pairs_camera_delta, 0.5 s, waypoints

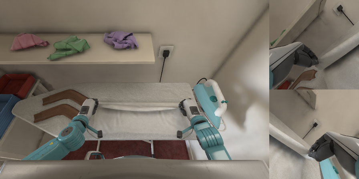R 244 90 627, -1 11 99, 0 -99 11, 0, tips 16 36 124, 21 47 124, 4 44 124. L -203 89 628, 1 11 99, -1 99 -11, 0, tips 16 -47 124, 20 -60 124, 5 -50 125. Base. Head 0 54. Camera 1527, 0 -58 -81

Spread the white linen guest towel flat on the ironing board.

R: position x=-1 y=+48 z=-6 rotation rx=+3.7 ry=+0.0 rz=-0.1 thumb thumb_x=+3 thumb_y=+29 thumb_z=-13 index index_x=-1 index_y=-16 index_z=-8 middle middle_x=+1 middle_y=-7 middle_z=-4 | L: position x=-2 y=+47 z=-5 rotation rx=+4.1 ry=-0.2 rz=-0.5 grip=+1 thumb thumb_x=+3 thumb_y=-28 thumb_z=-15 index index_x=+0 index_y=+16 index_z=-6 middle middle_x=+0 middle_y=+10 middle_z=-6
